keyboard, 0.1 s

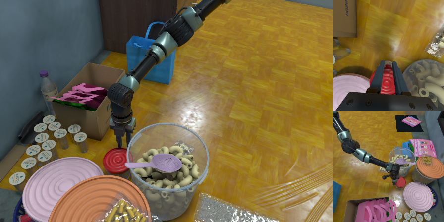R -107 707 551, 0 100 0, 98 0 -20, 23. Camera 800, 5 69 73, 100 -7 0

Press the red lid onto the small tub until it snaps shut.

> z6
